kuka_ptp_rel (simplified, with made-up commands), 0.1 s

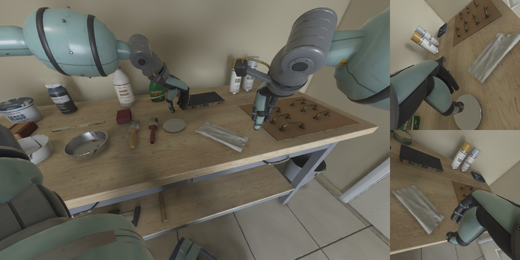R joints 110 16 -85 107 -106 89 -99, 490 50 144, 0 0 -100, 99 17 0, 27, tips 15 25 124, 21 68 125, 4 68 125, -12 68 122. L joints -19 116 28 122 90 -52 27, 492 326 113, 5 16 -99, -94 35 1, 28, tips 15 -26 124, 21 -68 125, 4 -68 125, -13 -68 122. Torso joints 224. Camera 122 43 363, 69 39 -61, 49 -87 -1

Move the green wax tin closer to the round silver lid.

R: GRIP(27.4)
L: PTP_REL {A1 -0.05, A2 0.05, A3 0.02, A4 -0.03, A5 0.01, A6 0.03, A7 0.01}
L: GRIP(27.7)
